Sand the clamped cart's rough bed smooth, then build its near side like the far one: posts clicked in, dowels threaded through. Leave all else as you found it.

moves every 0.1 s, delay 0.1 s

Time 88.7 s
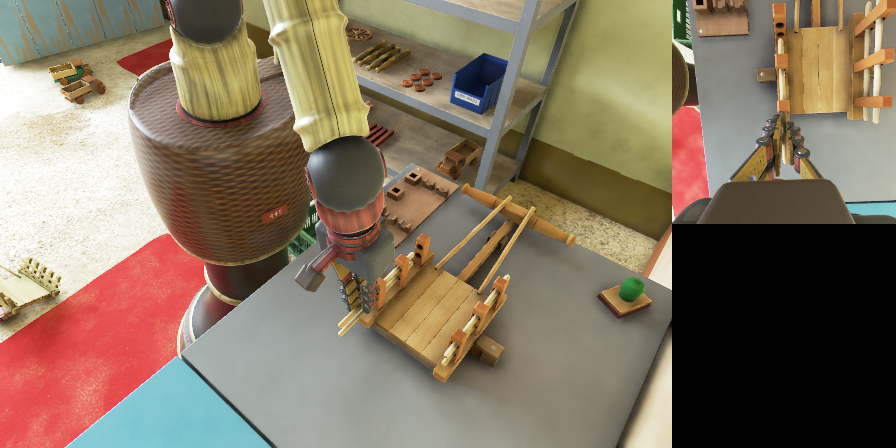C545 R511647358511598513575500434006e472500411

hold
R499499500
R499499500
hold
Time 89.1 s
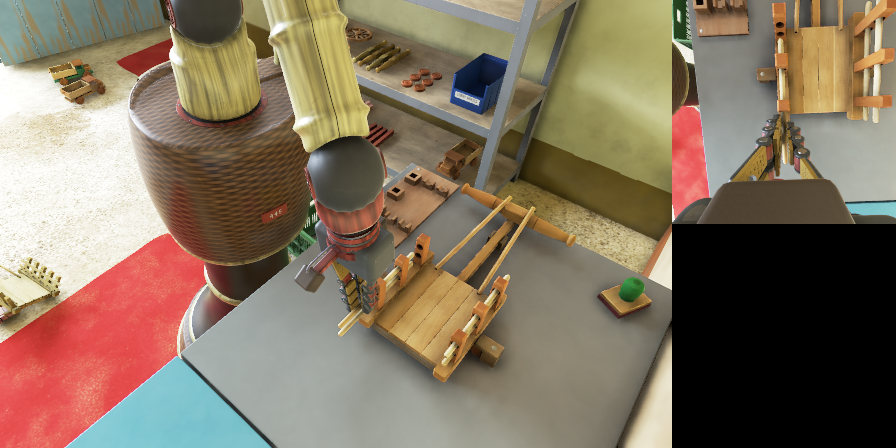C545 R511647358511598513575500434006e472500411

hold
hold
R499498501499500500514
hold
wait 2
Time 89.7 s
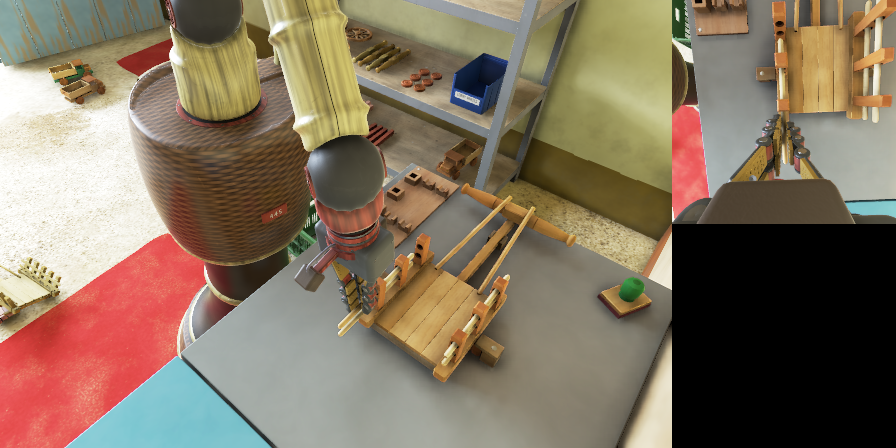C545 R511647357511599512575500434007e471499411

hold
R499499500
R497499498
R493499494499500501500
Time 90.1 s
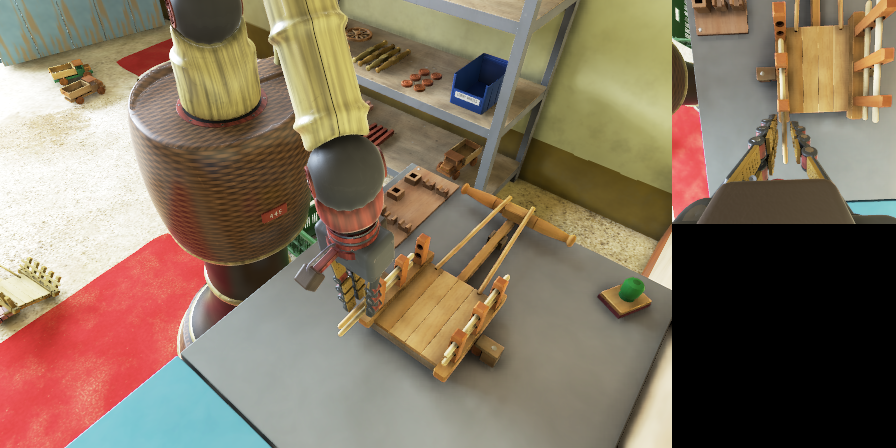C545 R511647357511599512575500434020e472499411

R486498486497500503500
R479498477495500505500
R474498471493500506500
R472499469492500506500
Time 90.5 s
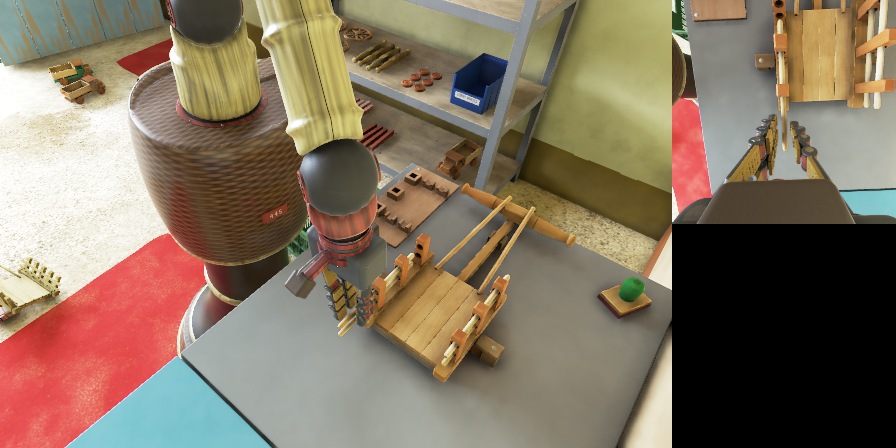C545 R506647352508599509575500434020e470500410

R477502472493500505500
R488509478495501504500
R499513486
R507513495
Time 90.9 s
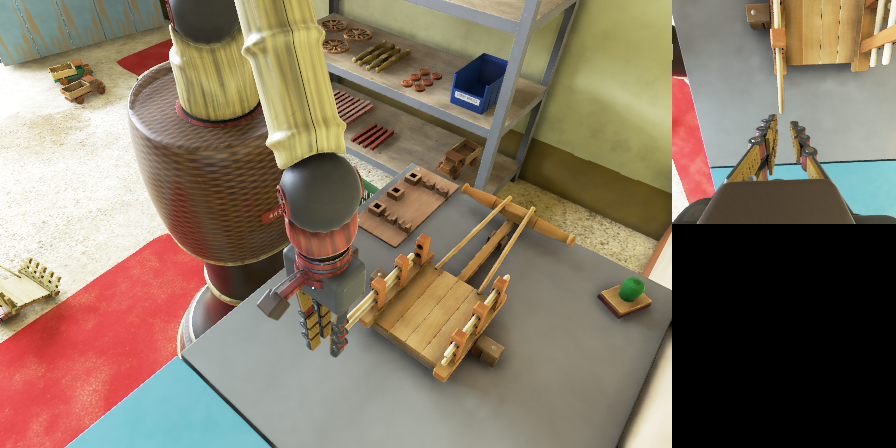C545 R497648341501600501575500434020e469502406

R510508503
R509503510
R509499512
R509498512
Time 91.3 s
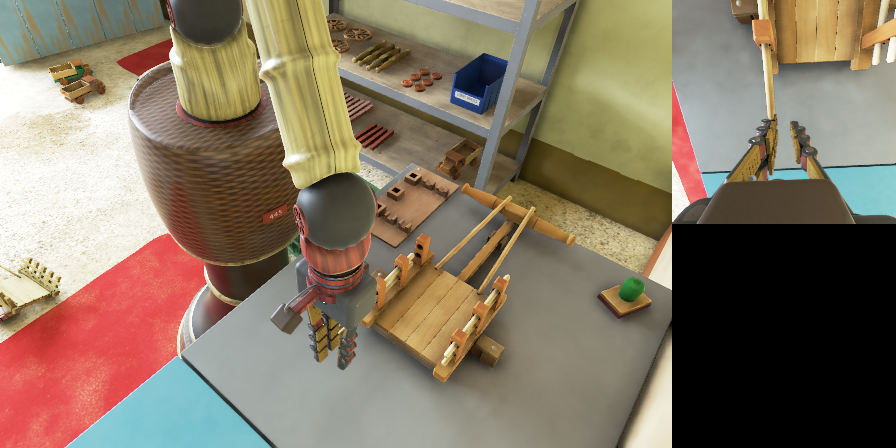C545 R501653340500600500575500434020e472504404

R509498511
R509498511
R509498511
R508499511
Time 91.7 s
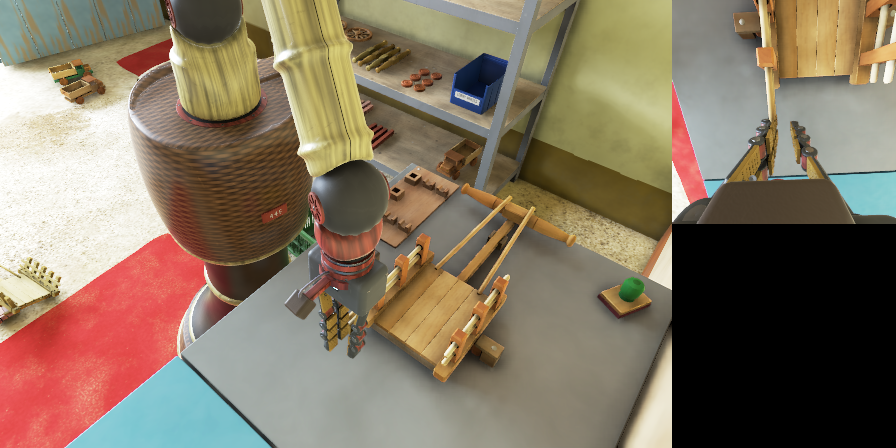C545 R504653345500600499575500434020e474504407

R508499511
R509499512
R508498511
R507498510
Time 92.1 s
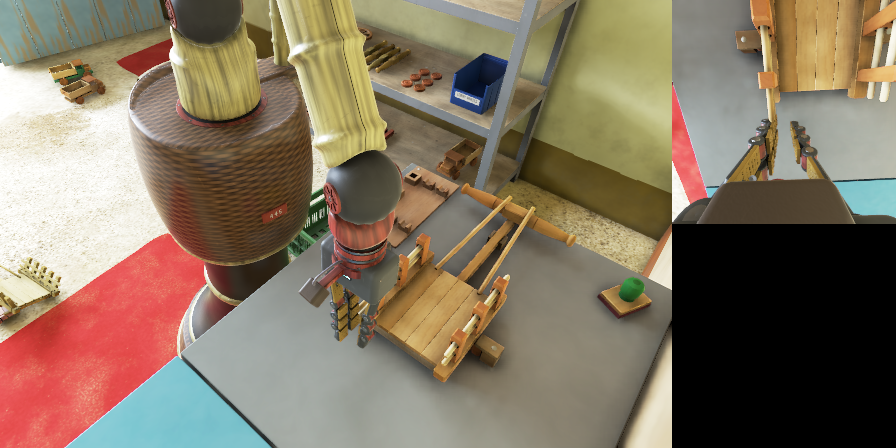C545 R508653349500600500575500434020e475503409

R505498507
hold
hold
hold
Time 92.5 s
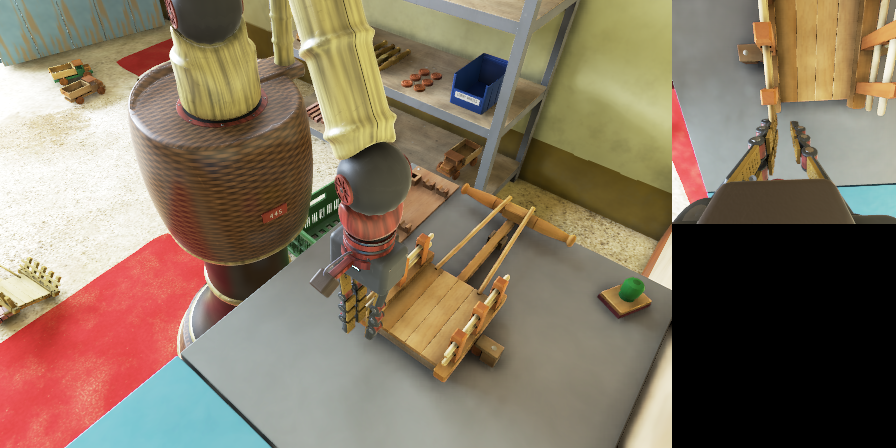C545 R511653352500600499575500434020e477502410

hold
hold
R496497497
R491495492500500500540
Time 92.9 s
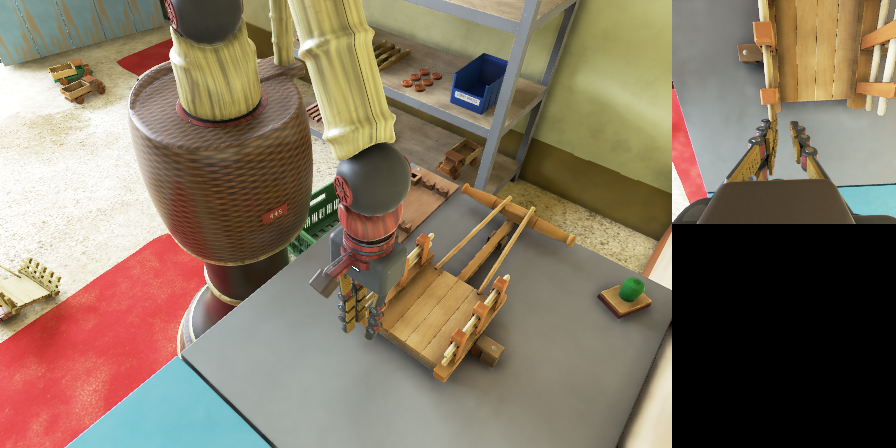C545 R511653352500600500575500434020e477502410

R484484489500500500540
R479473491500500500540
R476459495500500500540
R476454502500500500540
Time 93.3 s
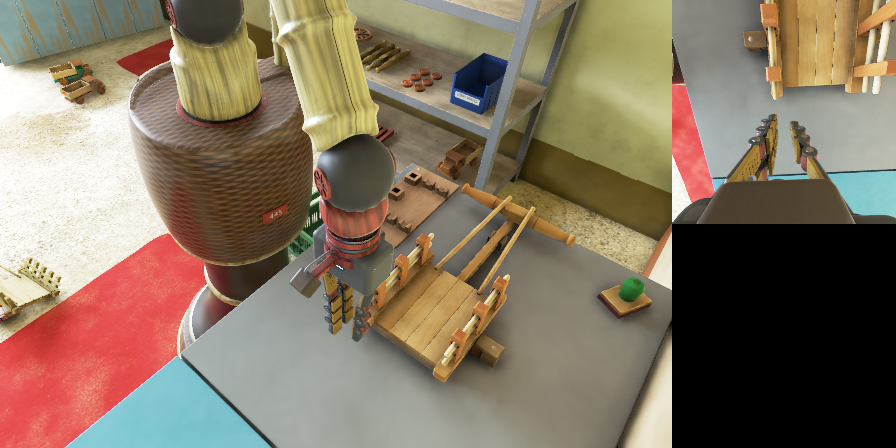C545 R504646348500600500575500434021e473500411

R479453503500500500540
R482459505500500501540
R487469502500500501540
R492481502501500501533
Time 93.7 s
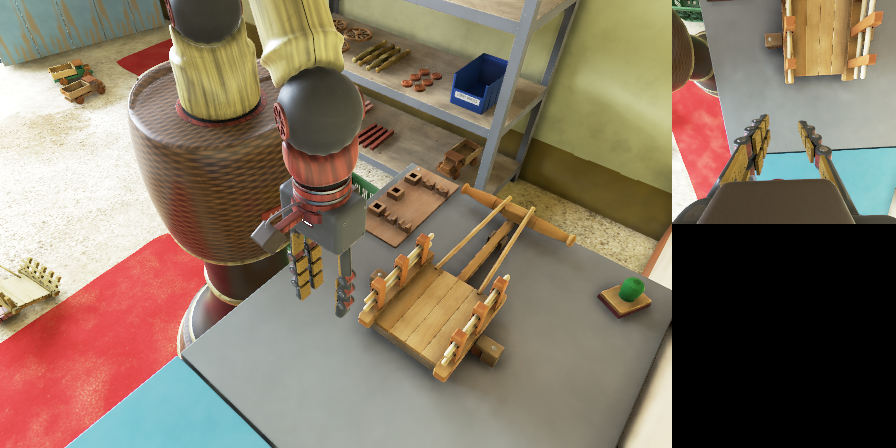C545 R496628349500600499575499434051e464490420

R496491501
hold
hold
hold
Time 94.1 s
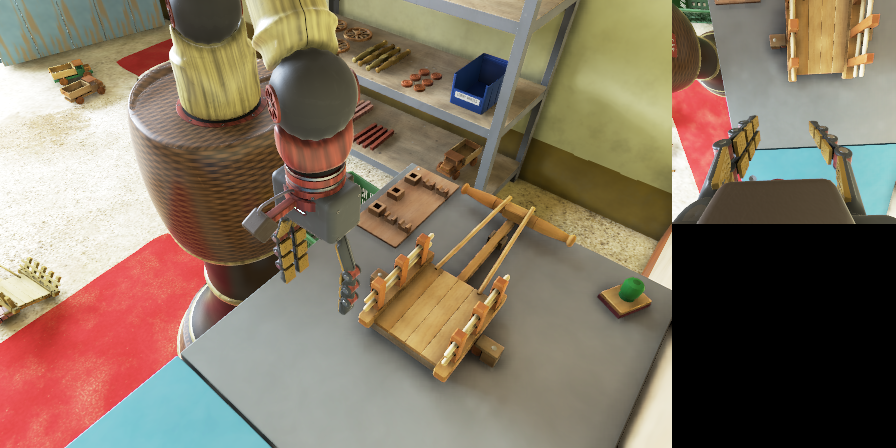C545 R495625349500600500575500434080e463488423

R499498501
hold
hold
hold
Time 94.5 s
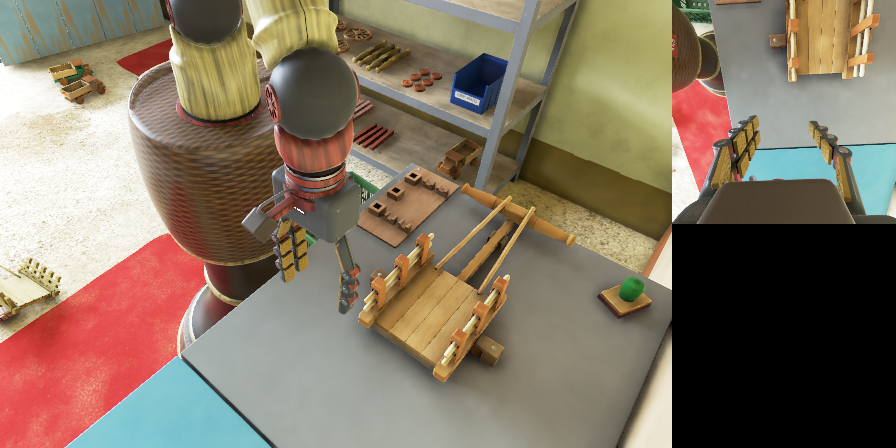C545 R495625349500600500575500434080e463488423

hold
hold
hold
hold
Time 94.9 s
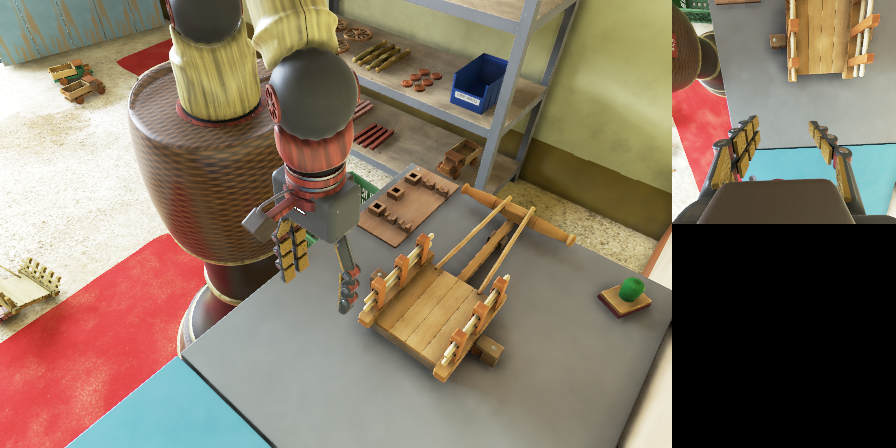C545 R495625349500600500575500434080e463488423

done
